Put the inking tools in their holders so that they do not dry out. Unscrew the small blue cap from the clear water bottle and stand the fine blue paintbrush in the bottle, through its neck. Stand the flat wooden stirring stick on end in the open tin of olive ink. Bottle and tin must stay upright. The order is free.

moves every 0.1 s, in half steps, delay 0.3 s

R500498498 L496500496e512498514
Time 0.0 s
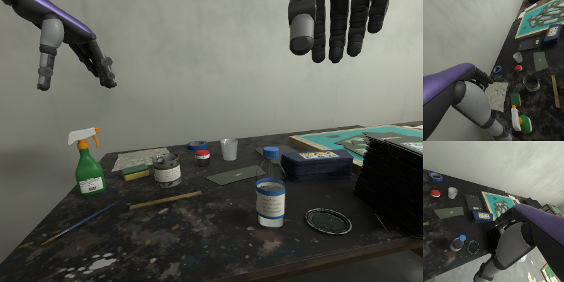C515 R541488344500600500556500583168t526481716i537682718m507683719r478684713l451681680e617431242 L395492427499600500444500417168t526519716i537317718m507317719r478316713l451319680e284487357

hold
Ri501500500m501500500r500482502l500496502
Ri503500500m502500500r501428488l503461511
Ri504500500m503500500r503398448l510407492
Rm503500500r504415408l513395443
Rr503463421l509435421
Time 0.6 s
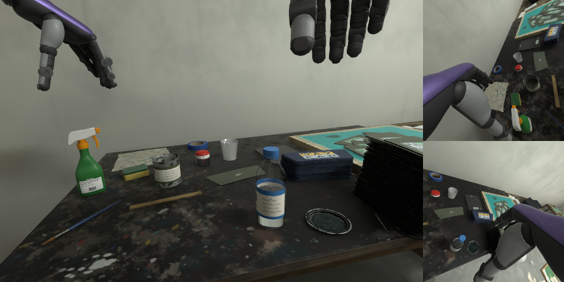C515 R541488344500600500556500583168t526482716i537682718m508683719r478671714l451677682e617431242 L395492427499600500444500417168t526519716i537317718m507317719r478316713l451319680e284487357

Rr502494459l502483439
Rl500501478
Rt500501500i501498501m500499500r501500497l500502490 Lt500499500i500501500m500501500r500501500
R494506502500502500500t500509502i501488501m500491500r500500498l501502495 L518510489496500494500t500491501i500509501m500509500r500509500l500506504
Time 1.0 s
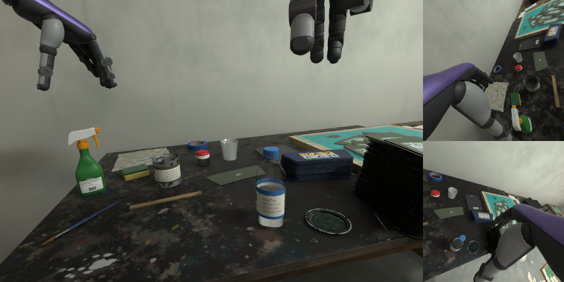C515 R541488344500600500556500583168t526481716i541682718m511683719r482570621l463565620e617431242 L395492427499600500444500417168t526519716i537317718m507317719r478316713l451319680e284487357

R490514510500508500500t500514502i500485501m500488500 L551528478489500484500t500488501i500514501m500512500r500512500l500509505
R489522518500512500500t500514501i500489500m500488500 L575544472487500478500t500484501i500514500m500512500r500512500
R487524520500512500500i500490499m500488500 L581548471485500476500t500487500i500512500m500512500r500512500l500504502
R487522518500510500500i500489500m500488500 L581544469485500474500t500487500i500512500m500512500r500512500l501509504
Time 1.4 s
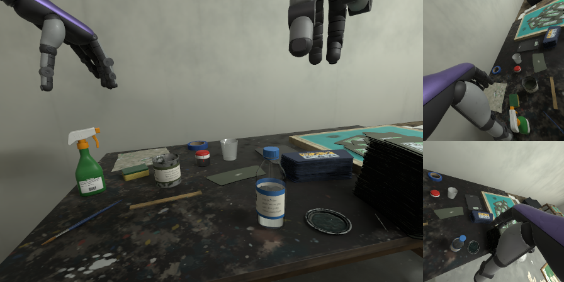C515 R540489345500600500557500582163t526486717i542673720m511677719r483570616l463568605e616431242 L398493425503600498444499417163t527513717i537324719m507323719r478322713l451323682e284488357

R487520516502510498500i500489500m500488500 L581542467485502474500t500487500i500513500m500512500r500512500l501511504
R489522516502510498500t500503498i500488500m500488500 L581544467485502474500t500486500i500512500m500512500r500512500l500511504
R487524516502512500500t500510500i500489500m500488500e481506525 L581546469485500474500t500488500i500512500m500512500r500512500l500512502
R487522518500512500500t500512500i500488500m500488500e479484521 L581546469485500474500t500490500i500511500m500512500r500512500l499510500
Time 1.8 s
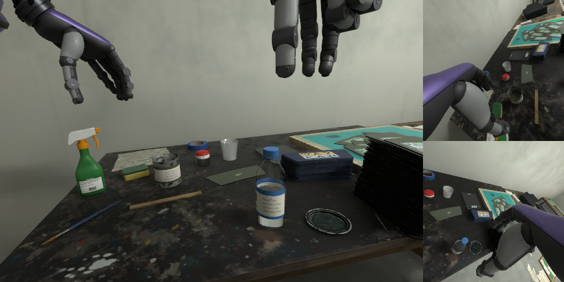C515 R538494349500600499565501576135t526499719i541658719m511661719r483570616l463568605e612433249 L417503419519597486444499417128t527495717i537342719m507339719r478338713l452334688e292500359

R487520518500510500500t500511500i500489500m500488500e477482521 L581546469485500474500t500497500i500505500m500511500r500505500l499508499
R487520516502510500500t500511500i500495500m500490500 L581546469485500474500t500497500i500503500m500505500r500505500l499503499
R489522518502510498500t500511500i500496500m500495500 L583548469485500474500t500501500m500499500r500504500
R489522516502510500500t500511500m500497500 L583548469485500474500t500495500i500504500m500499500
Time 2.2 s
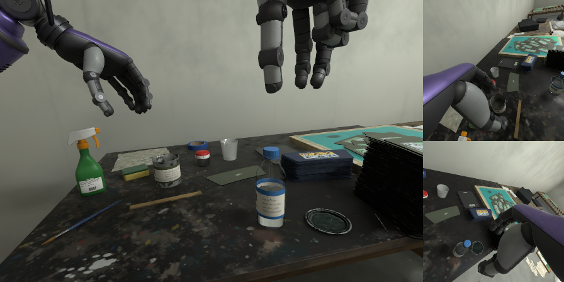C515 R536500354500600499571501570110t526509718i541643720m511646719r483570616l463568605e607431254 L437513412534591475443499418098t527480718i537357719m507354719r478353713l452353691e300515357

R489522516502512500500t500499500 L581548469485500474500t499498500i500501500m500502500
R486524514502512500500t500505500i500496500m500495500r500500498l500500498e477508525 L581548469485500474500t500496500i500502500e569584466
R489524516500510498500i500500499m501500500r499500500l501500500e473486521 L583548467485500474500t500501500i500499500e573582462
R489522516500510498500t500505500i500501500r500500501e473490521 L585550467485500476500e573578460
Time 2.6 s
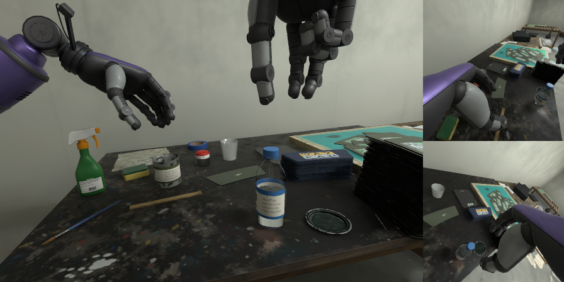C515 R534505358500600500577500564090t526522718i541638720m511638719r483570616l463568605e602431259 L456523406548580464441499419093t527478718i536360719m507356719r478358713l452354691e310531353

R490522514502510500500t500503500m500502500l500500501e477510523 L583548469485500476500t500501500
R488524512502510500500 L585548469485500476500i500499500
R492524512502510500500 L585550469485500476500
R492526508502510500500 L585550467483502479500
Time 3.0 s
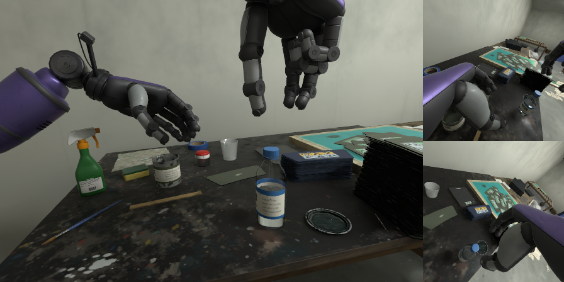C515 R531511362500600499582500557086t526525718i541638719m511637719r483570616l463568604e596429264 L475532399560566454439499421092t526477718i537360719m507359719r478358713l452354691e322546345

R494530504502508500500 L583550467483502479500
R496532502500506500500 L583552465485506480500
R496532500500506500500 L581556463487510484500
R496530500502508500500 L575558458492508490500
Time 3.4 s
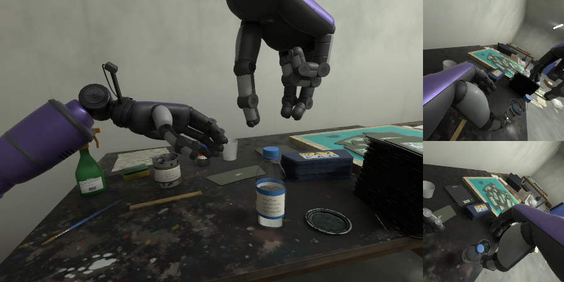C515 R530517365500600500587500550085t527526718i541638720m511638719r483570616l462568605e592432269 L494542392566548443435499424092t526477718i537359719m507359719r478358713l452354691e336559337

R498530500502508500500e488524512 L566562448498500498500e559528464
R498520498500506500500 L543546457
L517520475
R496500498 L500502496
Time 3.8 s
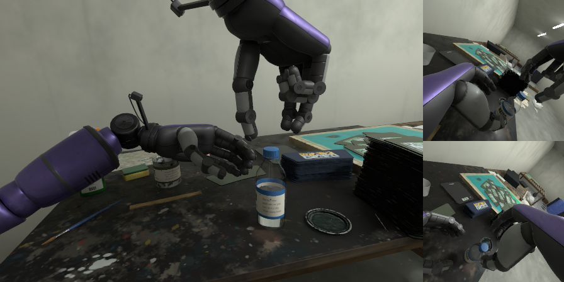C515 R530525366500600500589500545085t527526718i541638720m511638719r483570616l462568605e590437271 L511554383565536433428500430092t526477718i537359719m507359719r478358713l452354691e351566331

hold
hold
hold
R498496496
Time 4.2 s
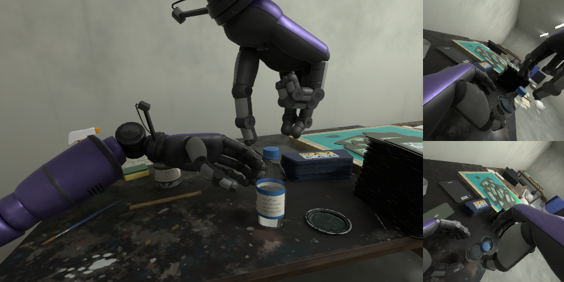C515 R529527366500600500590500543085t527526718i541638720m511638719r483570616l462568605e589438272 L515558379566537435430500429092t526477718i537359719m507359719r478358713l452354691e355569325

R498496494 L498498496
R498496496
hold
R498498498
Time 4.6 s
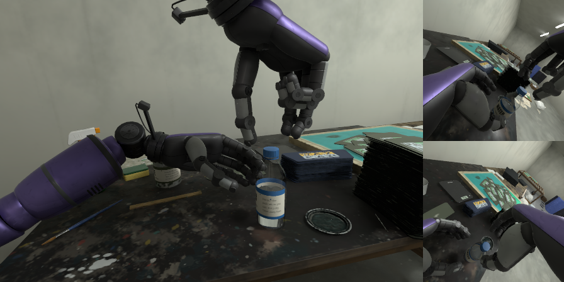C515 R529527366500600500590500543085t527526718i541638720m511638719r483570616l462568605e589438272 L515558379566537435430500428092t526477718i537359719m507359719r478358713l452354691e354569325

hold
R498500498t500505500i500495500m500495500 L502500496r500503500l500503500
R498512500t500512500i500488500m500488500 L515504481t500495500i500502500m500501500
R498524500t500512500i500488500m500488500 L531508469t500497500i500503500m500503500
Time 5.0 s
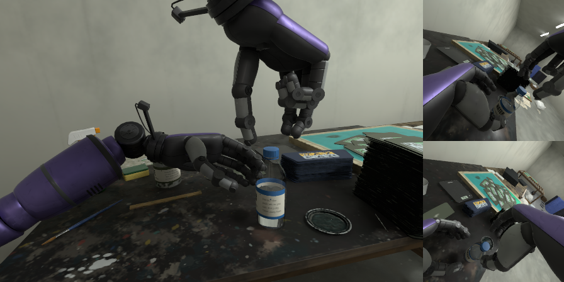C515 R529526365500600500590500543085t527526718i541638720m511638719r483570616l462568605e589438272 L515558379566538435430500428092t526477718i537359719m507359719r478358713l452354691e354569325

R498528500t500511500i500488500m500488500 L539508461t500494500i500503500m500502500
R498526500t500509500i500495500m500495500 L539502461t500501500i501500500m499500500
R498526500t500503500i500494500m500495500 L537498461t500501500i500501500m500501500
R498524498t500503500i500497500 L531498465
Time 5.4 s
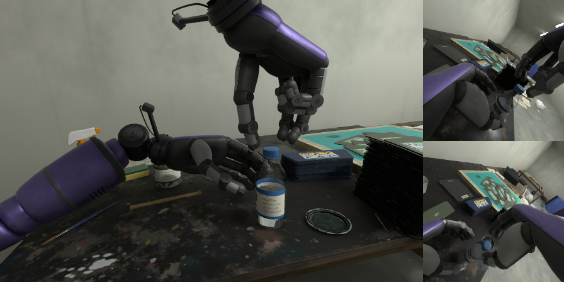C515 R529530366500600500590500543062t527537718i541626720m511626719r483570616l462568605e589440272 L520560375566538435430500429087t527474718i536361719m507361719r478360713l452357691e356570324

R498516496t500503499i500496499m500497499r500500499l501500499 L517498479
Rt499500500i500499500m500499500r499500500l501500500 L504498492
R498496498t499501500
hold
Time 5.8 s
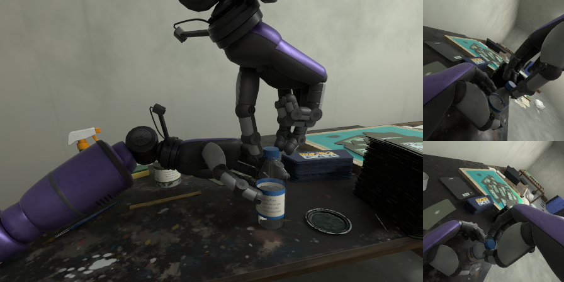C515 R529536366500600500590500543050t527543718i541619720m511619719r483570616l462568605e588443273 L528560367566538435430500429086t526474718i537362719m507362719r478361713l452357691e361572321

hold
Rt500501500i500499500m500499500 Lt500499500i500501500m500501500r500501500l500503500
Rt500505500i500495500m500495500 Lt500495500i500505500m500505500r500505500l500507500
Rt500505500i500495500 Ll500507500
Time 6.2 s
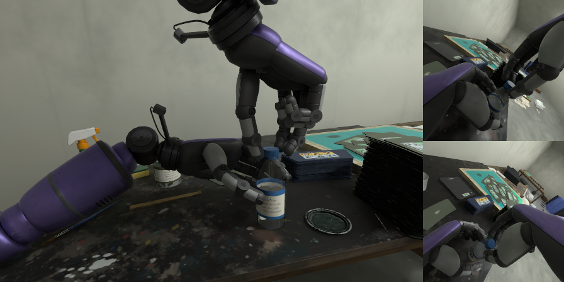C515 R529536366500600500590500543048t526545718i541619720m511619719r482570616l463568605e589444273 L528560367566538435430500428086t526474718i537362719m507362719r478361713l452357691e361572321

Rt500505500i500494500m500495500 Lt500496500i500505500m500505500r500505500l500507500
Rt500505500i500494500m500495500 Lt500496500i500505500m500505500r500505500l500507500
Rt500504500i500494500m500495500 Li500505500m500505500r500505500l500507500
Rt500499500i500494500m500495500 Lt500496500i500505500m500505500r500505500l500506500
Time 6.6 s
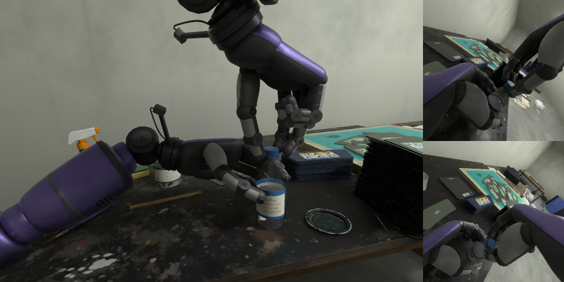C515 R529536366500600500590500543038t526549718i541614720m511614719r482570616l463568605e589444273 L528560367566538435430500428077t527470718i536367719m507366719r478365713l452364691e361572321

Rt500498500i500494500m500495500 Lt500496500i500505500m500505500r500505500l500506500
Ri500494500m500495500 Lt500496500i500505500m500505500r500505500l500506500
Ri500494500m500495500 Lt499496500i500505500m500505500r500505500l500506500
Ri500494500m500495500 Lt500499500i500501500m499500500r500506500l500501500
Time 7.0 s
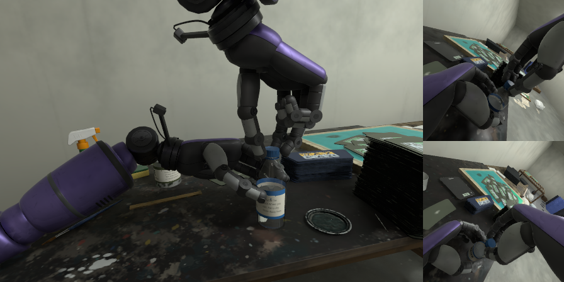C515 R529536366500600500590500543029t526551718i541606720m511608719r482570616l463568605e589444273 L528560367566538435430500428067t527466718i536373719m507373719r478371713l452372691e361572321

Ri500500499m500495500 Lt500489498i500504499m500501499
Rt501508499i499496499m500498499r500500499l500500499 L500498498t501479496i500509498m500504498
Rt501518496i498492497m500495497r500501495l501501496 Lt502474494i500513497m500507498
Rt502522495i498489497m500493496r500500495l501501495 Lt502476495
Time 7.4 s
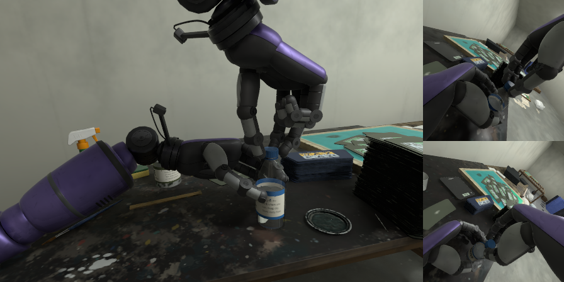C515 R529536366500600500590500543026t526549718i542600720m511602720r482570616l463568605e589444273 L528560367566537435430500428063t526465718i536376720m507375719r478378713l452378691e361572321

Rt501519495m500492496r500500495l502501495 Lt502476495i499515497m500509498r500504499l500502500
Rt501521495i498487496m499490496r500501495l501501496
Rr500501495l501501496 Lr500504499
Rr500501495l500501496
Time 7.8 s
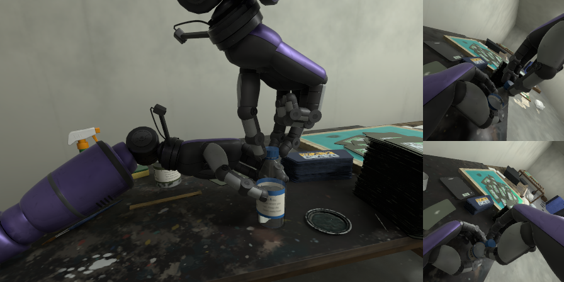C515 R529536366500600500590500543023t527553718i542601720m511602719r482570611l463569600e589444273 L528560367566538435430500428057t526460717i537377719m507376719r478379713l452377691e361572321

Rm500490496r500501495l500501496
hold
R498498498500494500500r500501495l500501496
R498498498500474500500e521494483
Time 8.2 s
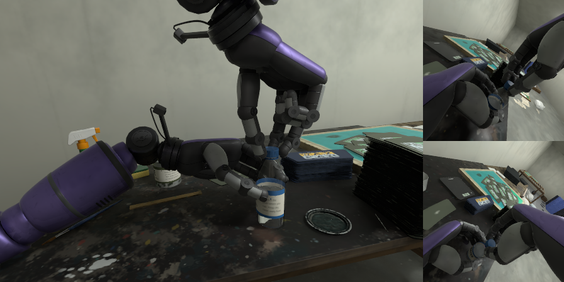C515 R529536366500600500590500543022t526553718i542600720m510602719r483571605l463571595e589444273 L528560367566538435430500428056t526460717i536378719m507378719r478381712l452378691e361572321

R498498498500454500500t501522494m499489496r499502497l500501497
R498498496500446500500t500524493i497486495m499489495r499502498l500501498
R500498496500444502500t498527492i496485495m499489495r499503498
R498498498502444502500i496484494e560510448
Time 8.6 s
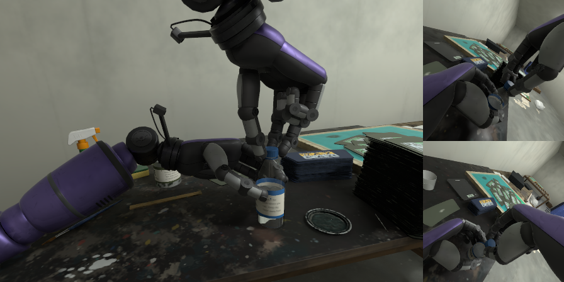C515 R529536366501600500584500555022t529553718i542600720m511601719r483572600l462572590e590442272 L528560367567537435430500428056t527460717i536378719m507378719r478382712l452378691e361572320

R498498498502444504500t493527492m500491496
R498498496502444504500t492526492
R498498498502444504500e556518444
R498498498502438504500
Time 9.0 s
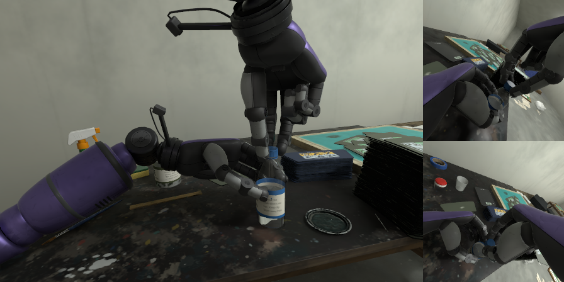C515 R529536366502600499554500584021t533553718i542602720m510599718r482575598l461573589e601440262 L528560367567537436431500428056t527460717i536379719m507378719r478382712l452378691e361572320

R500498496502434504500
R502498496502436506500i497486495m500487494e539508453 Le516496511
R502498496502444506500
R500498498502452506500
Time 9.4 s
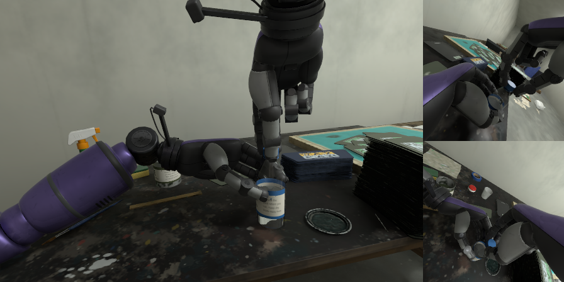C515 R528536366503600498511501599021t526554718i542600720m510602719r482575598l461573589e611440252 L528560367567537436430500428056t527460717i536378719m507378719r478382712l452378691e361572320

R500498498502454504500e516528485
R500498498502456504500
R500496498502456504500
R500498498500456504500
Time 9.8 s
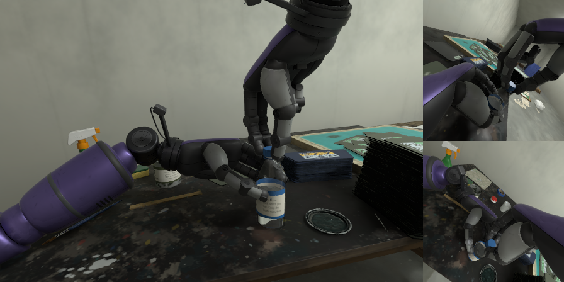C515 R528536366502600499468502595021t526553718i542600720m511602719r482575598l461573589e617440244 L528560367566538435430500428056t527460717i536378719m507378719r478382712l452378691e361572320

R500496498500456504500e498574512
R498496498500454502500e489606524
R498498498498450502500e477628533
R498498498498446502500e459630545
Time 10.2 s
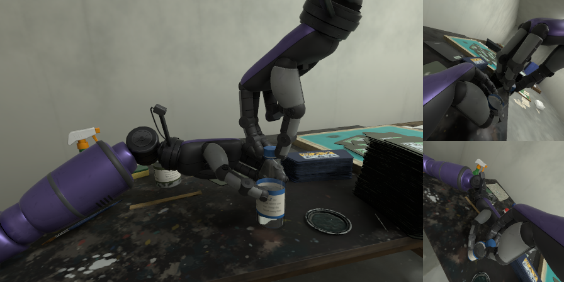C515 R528536366501600500437501578021t526553718i542600720m511602719r482575598l461573589e619445243 L528560367567538435430500428056t527460717i536378719m507378719r478382712l452378691e361571320

R498498498498440500500e440618560
R498498496498432500500e420594577
R498500496496428498500
R496498498496448496500
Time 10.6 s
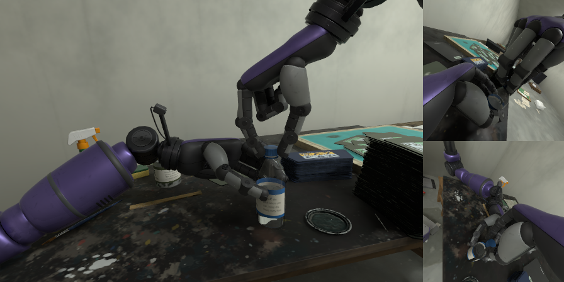C515 R528535366500600501411499546021t526553718i542600720m511602719r482575598l461573589e616467247 L528560367567538436430500428056t527460717i536378719m507378719r478382712l452378691e361572320

R494496498496478496500
hold
hold
Rt501521494i498489496m500489495 Lt500476495m501506498
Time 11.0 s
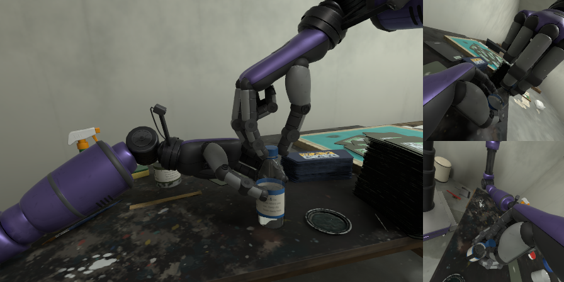C515 R528536366499600501400499504021t525553718i542599720m511602719r482575598l461573589e604479258 L528560367567538435430500428056t527460717i536378719m507378719r478382712l452378691e361572320

Rt500510498i499495499m500495498
Rt500499500i500501500m499500500l500500501
R500498498t500498500i500502500m500502500l500500501
Rt500498500i500503500m500503500l501500500
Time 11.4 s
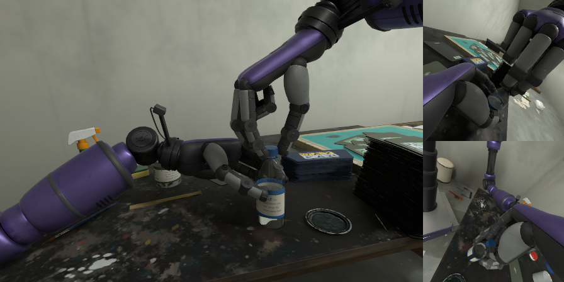C515 R528536365500600500400500504021t525553718i542599720m511602719r482575598l461573589e602478260 L528560367566537435430500428056t527460717i536378719m507378719r478382712l452378691e361572320

Rt500497500i499504500m500504500l501500500
Rt500492500i499508499m500512500r500499503l501499503
Rt501490500i499517500m500514500r500499507l502495506
Rt501496500i500514500m501510500r500498506l501499507
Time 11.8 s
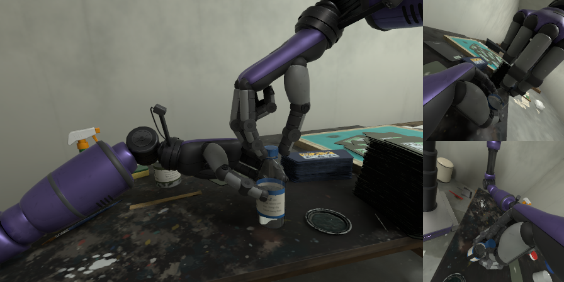C515 R528536365500600500400500504027t525550718i542602720m511605720r482575598l461573589e602478260 L528560367566537435430500428055t526459717i536378719m507378719r478382712l452378691e361572320

Rt501501499i500508500r501497510l501498509
Rt500503500r501498508
Rt500502500r500501506l502498505
Rr499500504l501500503
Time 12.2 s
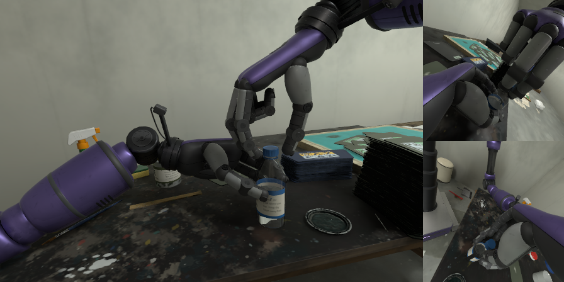C515 R528536365500600500400500504050t526542718i541618720m511619720r482573605l461570596e602478260 L528560367566537435430500428055t526459717i536378719m507378719r478382712l452378691e361572320

Rl501500503
Rr500499502
R500498498500524500500r500499502
R500496500500558498500e543492457
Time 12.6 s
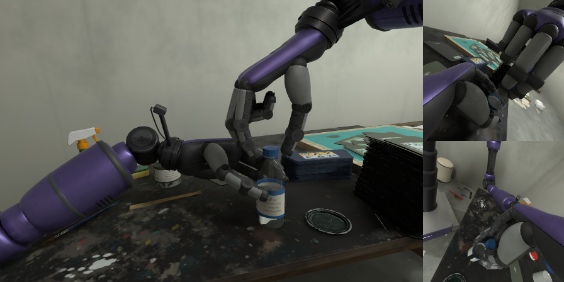C515 R528536365500600500400500504048t526545718i541619719m511619720r483572613l463569603e602478260 L528560367566538435430500428055t526459717i536378719m507378719r478382712l452378691e361572320

R500496498502572500500e564448440
R500492496504566502500e558426444
R500492496504558504500e541446457
R502494496504554504500e531472461
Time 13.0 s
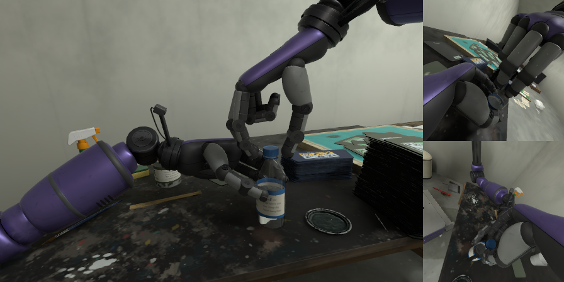C515 R528536366502600498405502532048t526545718i541619719m511619720r483570616l463569604e607477255 L528560367566537435430500428055t526459717i536378719m507378719r478382712l452378691e361572320

R502498496504552504500
R498496496504548502500
R496496496504546500500e506468492
R498496496502546500500e498460502
